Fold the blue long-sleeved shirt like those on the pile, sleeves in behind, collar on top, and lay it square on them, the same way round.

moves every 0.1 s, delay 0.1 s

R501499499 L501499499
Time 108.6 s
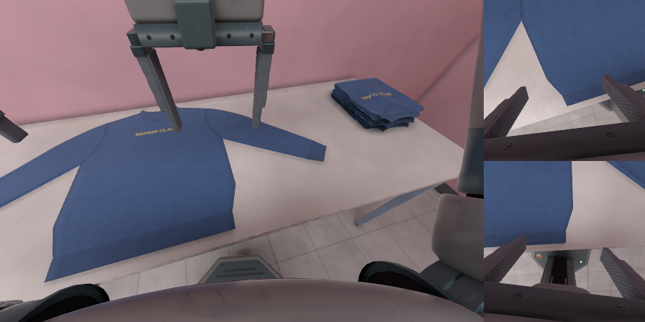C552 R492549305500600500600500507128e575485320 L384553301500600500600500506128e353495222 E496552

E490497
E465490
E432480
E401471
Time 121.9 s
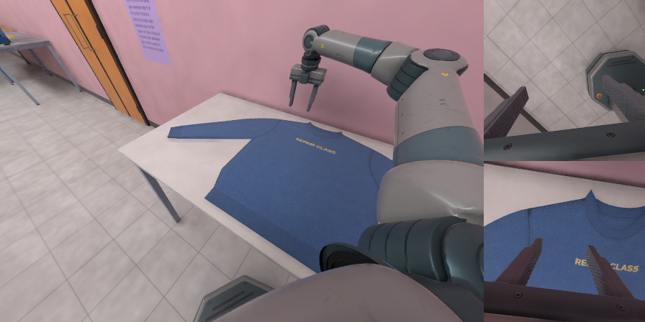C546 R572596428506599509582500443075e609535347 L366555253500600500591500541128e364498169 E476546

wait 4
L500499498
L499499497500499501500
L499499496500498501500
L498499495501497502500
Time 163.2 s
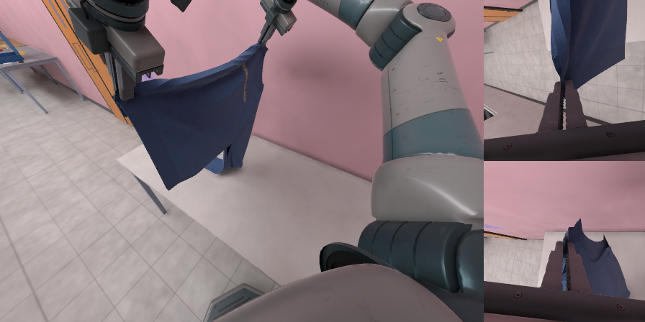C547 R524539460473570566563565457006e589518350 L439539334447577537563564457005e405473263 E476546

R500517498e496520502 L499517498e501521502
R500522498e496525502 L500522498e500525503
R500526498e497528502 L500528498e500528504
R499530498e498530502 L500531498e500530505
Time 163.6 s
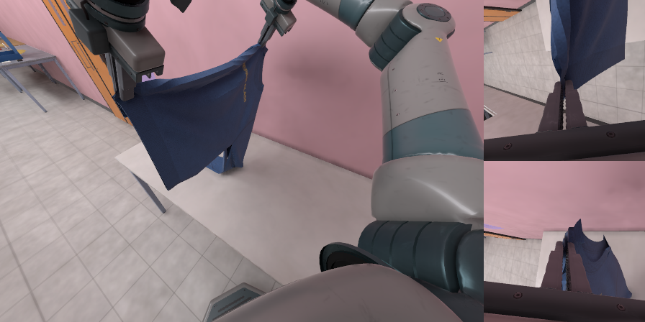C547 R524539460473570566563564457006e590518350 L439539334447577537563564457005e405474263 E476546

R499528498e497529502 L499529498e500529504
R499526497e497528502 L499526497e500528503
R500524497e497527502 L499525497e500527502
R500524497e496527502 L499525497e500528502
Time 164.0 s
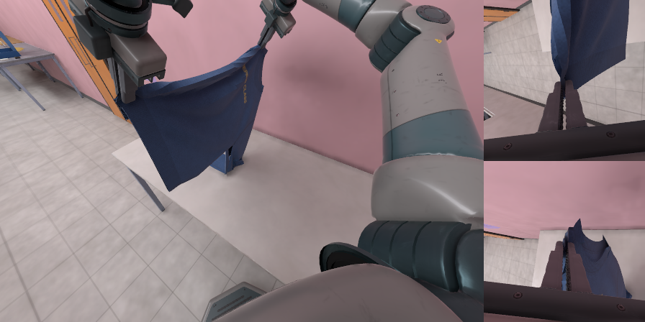C547 R524541460473570566563564457006e590519350 L439541334447577537563564457005e405474264 E476546

R500525498e496528502 L499526497e500529502
R499525498e496528502 L499526498e500529503
R499525498e496527502 L499525498e500528503
R499523498e496526502 L499524498e500527502
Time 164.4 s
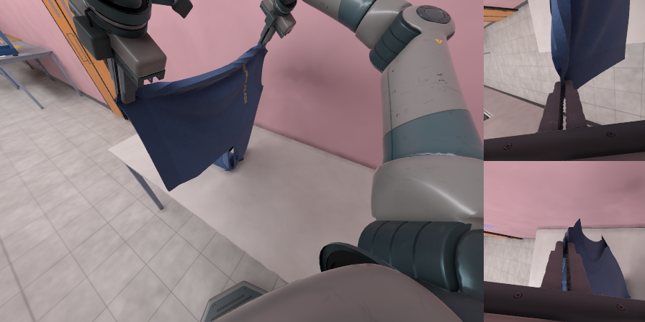C547 R523541460473570566563564457006e590519350 L439541334447577537563564457005e404474264 E476546

R500524498e496527502 L500524498e500527502
R500523498e496527502 L500524497e500527502
R500522498e495526502 L500523498e500527502
R500523498e495526502 L499524498e500527502
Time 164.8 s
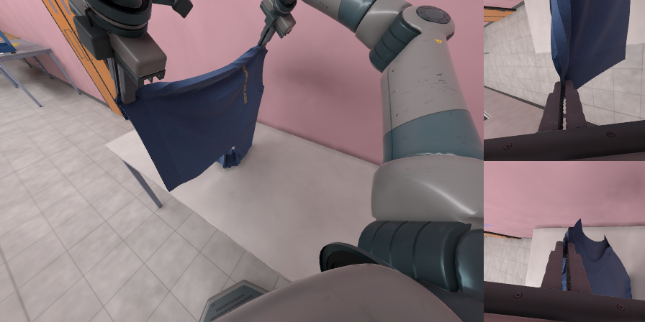C547 R524541460473570566563564457006e590519350 L439541334447577537563564457005e405474264 E476546

R499523498e496527502 L499524498e500528502
R499525498e496528502 L499526498e500528502
R499524498e496528502 L499525498e500528502
R499524498e496527502 L499525498e500528502
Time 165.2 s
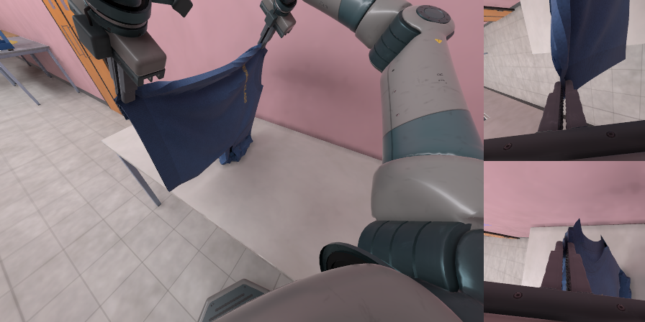C547 R524540460473570566563564457006e590519350 L439541334447577537563564457005e405474264 E476546

R500525498e496527502 L499525498e500528502
R500525498e496528502 L499526498e500528502
R500525498e496528502 L500526498e500528502
R500522498e495526502 L500523498e500527501
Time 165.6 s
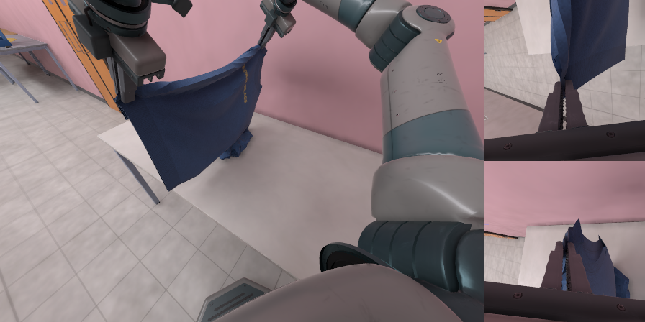C547 R524540460473570566563564457006e590517350 L439540334447577537563564457005e405473264 E476546

R499517499e494523501 L500518498e501525500
R499511498e494517501 L499512498e500519500
R499505498
hold
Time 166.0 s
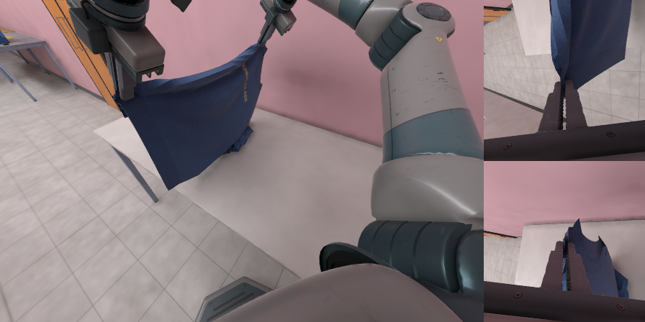C547 R523539460473570566563564457006e589517350 L439539334447577537563564457005e405473263 E476546

hold
hold
B495497500
B486491500
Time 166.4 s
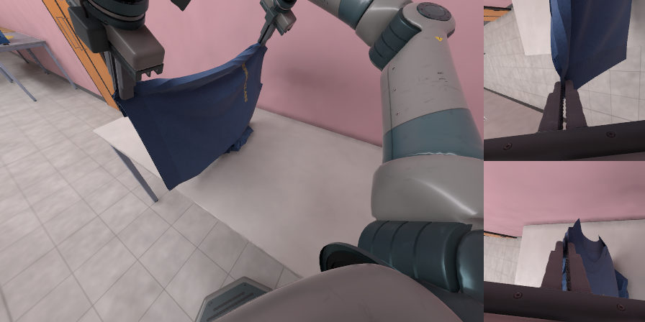C547 R524539460473571566563564457006e590518350 L439539334447577537563564457005e405473263 E476546

B475485500
B465479500
B457473500
B451469500
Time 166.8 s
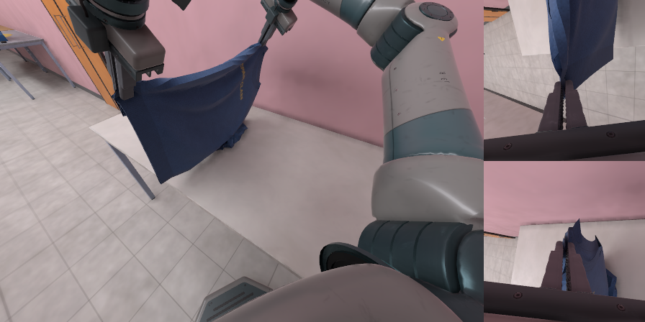C547 R524538460473570566563564457006e591518350 L440539333447577537563564457005e406473263 E476546

B446467500
B444466500
B444466500
B446467499
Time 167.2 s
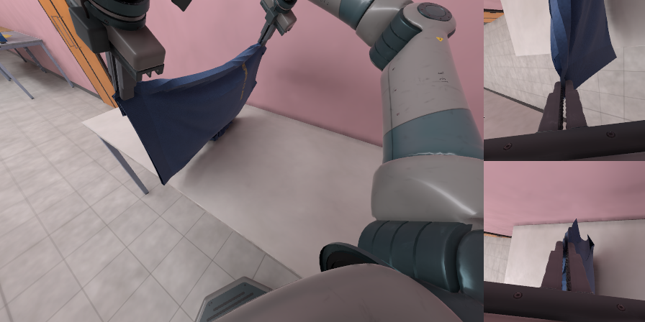C547 R524539460473570566563565457006e589518350 L439539334447577537563564457005e405473263 E476546

B451470499
B458474500
B466479500
B475484500
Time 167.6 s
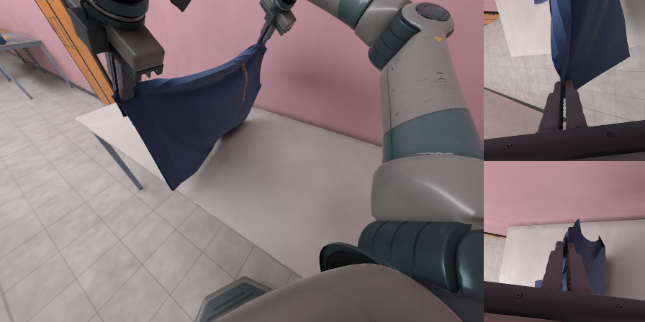C546 R523538461473570566563565457006e586518352 L439539334447576537563565457005e402473265 E476546

B486491500
hold
hold
hold
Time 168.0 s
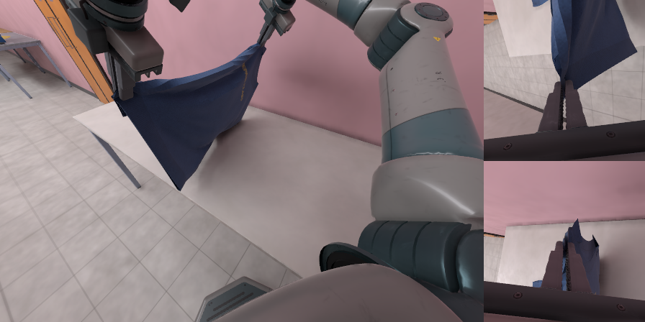C547 R523539461473570566563564457006e588518351 L439539334447577537563564457005e404474263 E476546

hold
hold
hold
hold
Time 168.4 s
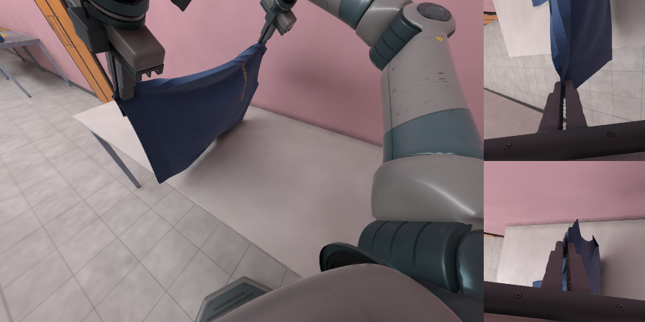C547 R524539460473570566563565457006e589518350 L439539334447577537563564457005e405473263 E476546

hold
hold
R500498498 L500499498
hold
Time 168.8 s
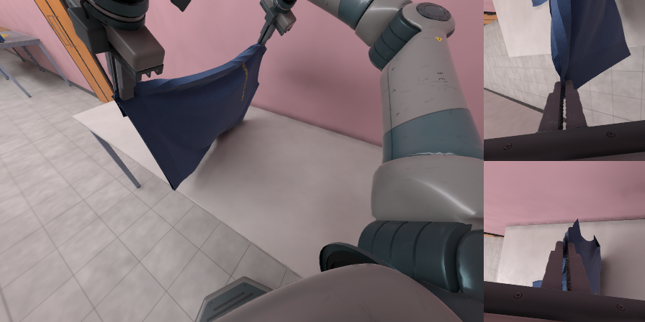C547 R523539460473570566563564457006e589518350 L439539334447577537563564457005e405473263 E476546

hold
hold
hold
hold
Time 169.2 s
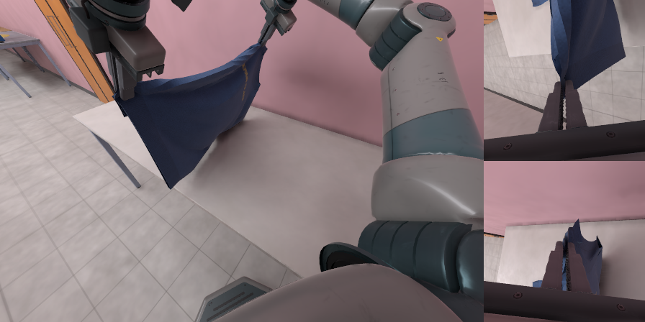C547 R524539460473570566563564457006e589518350 L440539334447577537563564457005e405473263 E476546

hold
hold
hold
hold
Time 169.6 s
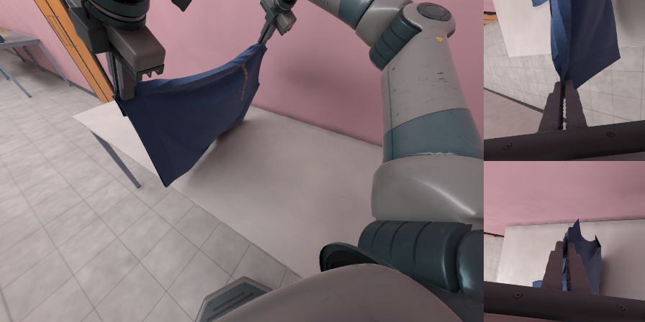C547 R524539460473570566563564457006e589518350 L440539334447577537563564457005e405473263 E476546

hold
hold
hold
hold
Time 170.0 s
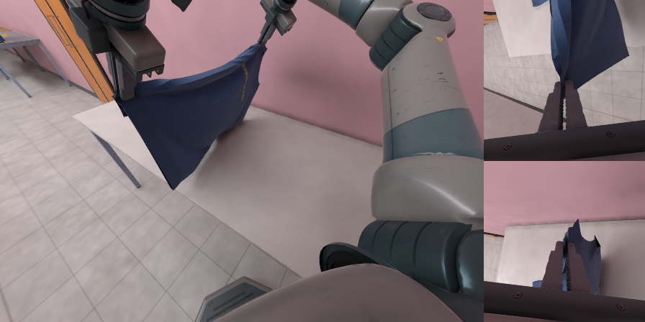C547 R524539460473570566563564457006e589518350 L440539334447577537563564457005e405473263 E476546

hold
hold
hold
hold
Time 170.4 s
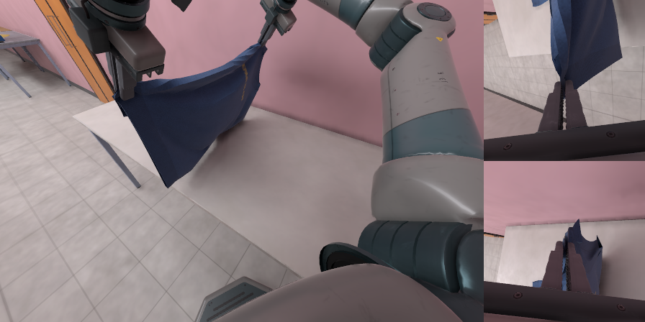C547 R524539460473570566563564457006e589518350 L440539334447577537563564457005e405473263 E476546

hold
hold
hold
hold
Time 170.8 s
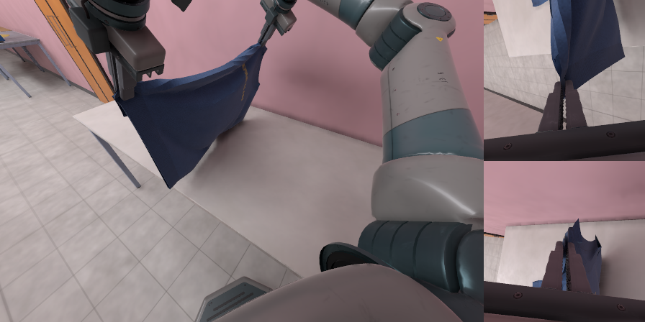C547 R524539460473570566563564457006e589518350 L440539334447577537563564457005e405473263 E476546

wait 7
R503504496500500499500 L502505496
R507511494499500499500 L506512494499500499500
R512521491497499498500 L511521491498500498500
R516527489496499498500 L515527489497500497500
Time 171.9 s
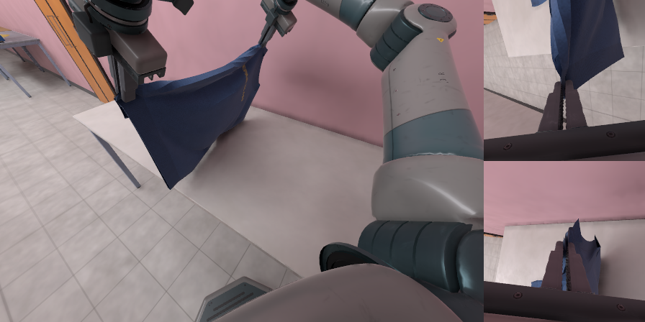C547 R525540460473571565564564457006e591518350 L440541334447577537563564457005e405474264 E476546

R519531488496499497500 L518531487497500496500
R519531486496499497500 L519533486497500496500
R520530485496498497500 L519532485497500496500
R520530484496498497500 L519531484497500496500e507508514
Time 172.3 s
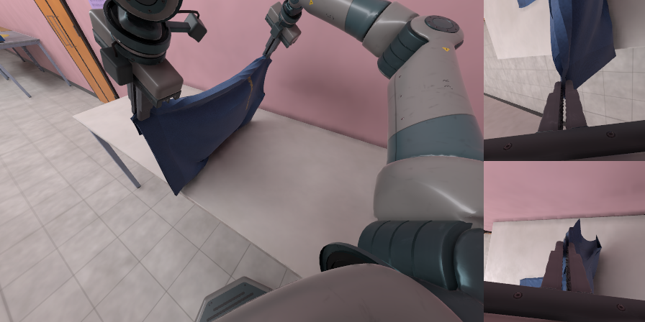C547 R531552456475575561566559454006e599524349 L447552330451580534566560454005e407477270 E476546

R521529484495498497500 L521530484497500495500e508508514
R521529483495499497500 L521529483497500495500e509508514
R522528483495499497500 L522529483497500495500
R521528482495499497500 L522529482497500495500
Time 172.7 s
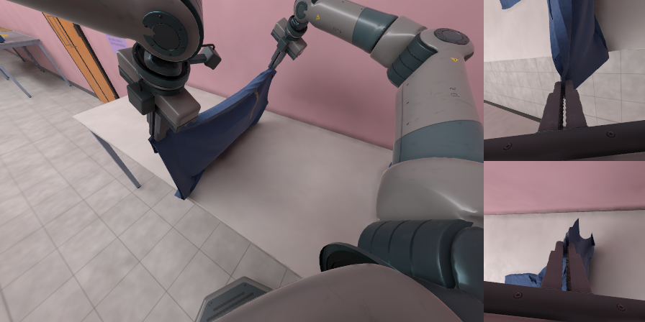C547 R538563451476579557569555453006e606528346 L454563325455583531569555453005e410479274 E476546

R522528483495498497500 L522529482497500495500
R521529483495498497500 L521529482497499495500
R522529483495498497500 L521529483497500495500
R521529483495499497500 L521530483496500496500
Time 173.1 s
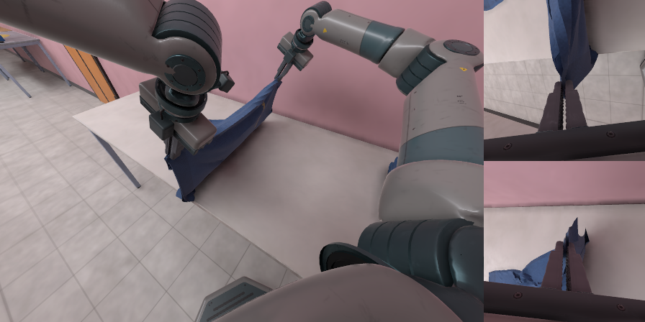C547 R546573445478583551572549451006e612533344 L462573319459587528572550451005e414483280 E476546

R521529483495499497500e513510494 L521530484496500496500
R520529483494499497500e512508493 L521530483496500496500
R520529484494499497500 L520531484495499496500
R520529484494499497500 L520531484495499496500
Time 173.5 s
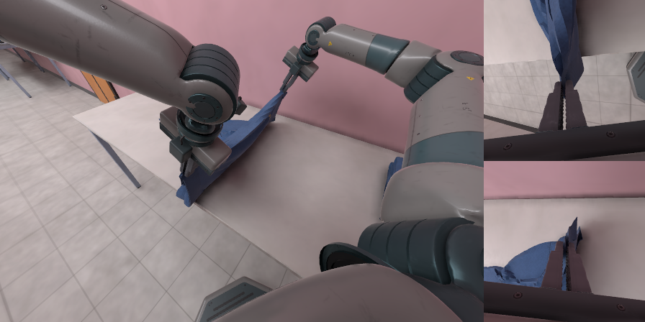C547 R552583441480586547574545449006e616535341 L468583315462589525573545449005e418486284 E476546

R520530485495499497500 L519531484495499496500e515518518
R520530485495498497500 L520531484495499496500
R520531484495499497500 L520531484494499497500
R519531484494499497500 L520531484494499497500
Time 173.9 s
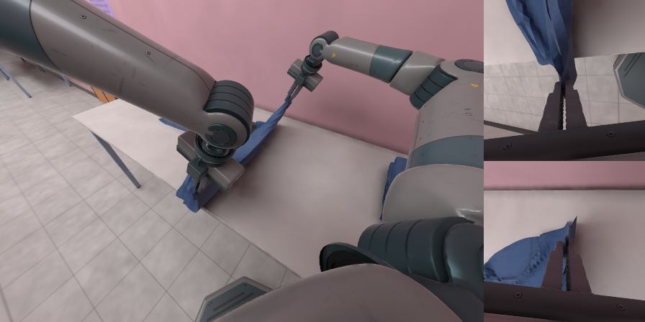C547 R560594435482590540576538448006e622540338 L476595309466592519576538448005e425493292 E476546

R519531485494499497500 L519531484494498497500
R518530486494499497500 L518530485494498497500
R515524487495499497500 L515526487494499497500
R512518490 L511519490
